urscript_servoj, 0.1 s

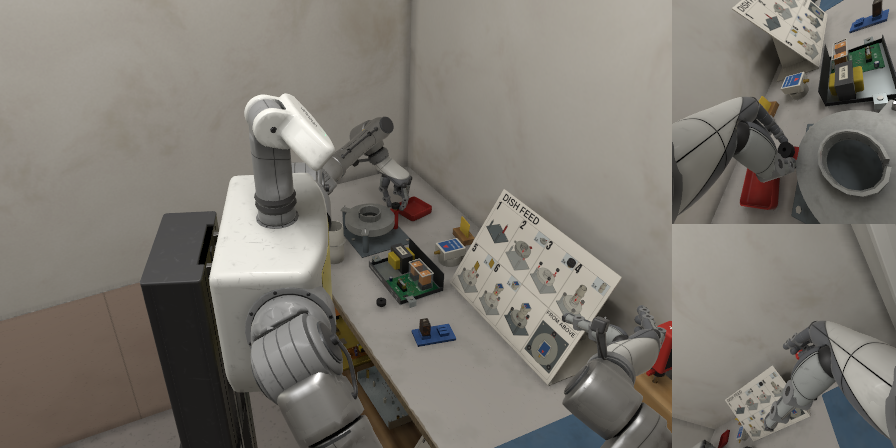R joints 29 42 -5 110 -97 57 -116, 578 -105 436, -7 97 -24, 99 4 -12, 104, tips 9 -10 133, 25 112 135, 7 113 135, -11 113 131. L joints -1 58 39 55 79 -90 -78, 337 813 90, 0 0 -100, -86 51 0, 13, tips 15 -30 134, 16 -71 136, 7 -49 68, -11 -47 60. Torso joints 811. Base. Camera 144 -897 1165, 0 83 -55, 100 -3 -4
servoj([0.5113, 0.7270, -0.0855, 1.9256, -1.6867, 0.9955, -2.0211]) # right
rq_move(0) # right
set_thumb([0.009, -0.010, 0.133]) # right
set_index([0.025, 0.112, 0.135]) # right
set_middle([0.007, 0.113, 0.135]) # right
set_ring([-0.011, 0.113, 0.131]) # right
servoj([-0.0153, 1.0193, 0.6803, 0.9634, 1.3810, -1.5765, -1.3668]) # left
rq_move(222) # left
set_thumb([0.015, -0.030, 0.134]) # left
set_index([0.016, -0.071, 0.136]) # left
set_middle([0.007, -0.049, 0.068]) # left
set_ring([-0.011, -0.047, 0.060]) # left
set_torso([0.811])
set_base([0.000, 0.000, 0.0000])

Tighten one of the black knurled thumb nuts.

servoj([0.5105, 0.7277, -0.0846, 1.9271, -1.6861, 0.9957, -2.0208]) # right
servoj([-0.1084, 0.9305, 0.7531, 1.1692, 1.2931, -1.4465, -1.0513]) # left
rq_move(219) # left
set_thumb([0.015, -0.028, 0.134]) # left
set_index([0.016, -0.072, 0.135]) # left
set_middle([0.007, -0.048, 0.068]) # left
set_ring([-0.011, -0.046, 0.060]) # left
set_base([0.000, 0.000, -0.0001])
